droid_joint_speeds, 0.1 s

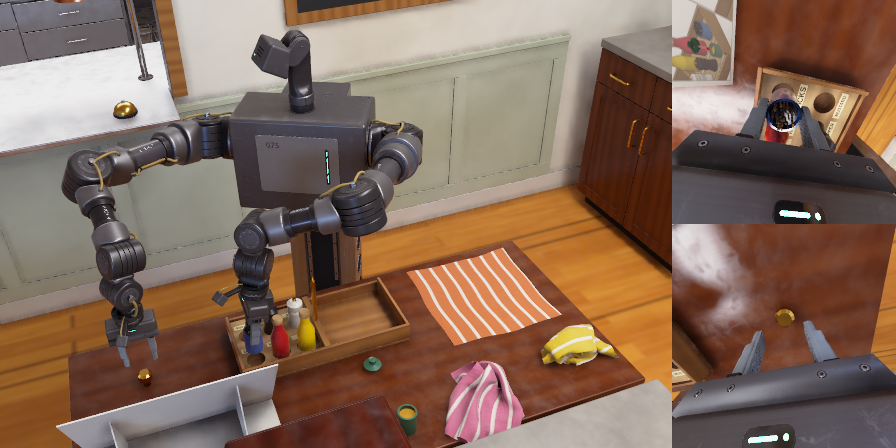R joints 104 30 -125 85 -63 14 -64, 584 -300 92, 0 0 -100, 49 -87 0, 54. L joints 100 -3 -106 91 -67 5 124, 496 -47 121, 7 -12 -99, -87 -49 0, 43. Torso joints 764. Base. Camera 1634 423 1272, -80 -18 -57, -19 98 -4

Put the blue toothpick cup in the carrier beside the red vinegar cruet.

[0.00, 0.01, 0.00, 0.01, 0.00, 0.00, 0.00, 0.51, -0.06, -0.01, -0.03, -0.01, 0.02, -0.06, 0.00, 0.64, 0.000, 0.000, 0.000, 0.00]
